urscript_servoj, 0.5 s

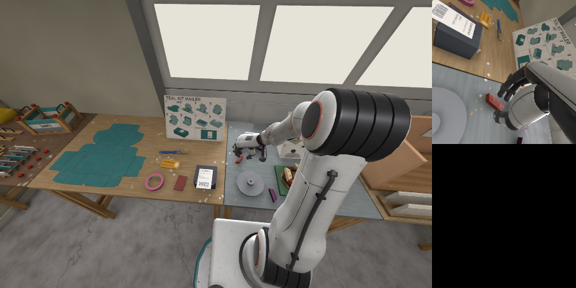R joints 8 18 124 52 41 -138, 558 43 84, 13 -10 -99, 43 90 -4, 33, tips 21 40 177, 33 93 178, 9 94 178, -14 57 94, -30 55 84. Torso joints 576. Base. Camera 19 163 799, 65 6 -76, 9 -100 0
servoj([0.1409, 0.3149, 2.1640, 0.9015, 0.7076, -2.4065])
rq_move(194)
set_thumb([0.021, 0.040, 0.177])
set_index([0.033, 0.093, 0.178])
set_middle([0.009, 0.094, 0.178])
set_ring([-0.014, 0.057, 0.094])
set_little([-0.030, 0.055, 0.084])
set_torso([0.576])
set_base([0.000, 0.000, 0.0000])

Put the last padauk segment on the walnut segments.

servoj([0.0676, 0.3270, 2.2074, 1.1449, 0.5773, -2.5102])
set_thumb([0.021, 0.039, 0.177])
set_ring([-0.014, 0.057, 0.093])
set_little([-0.029, 0.055, 0.084])
set_base([0.000, 0.000, 0.0002])
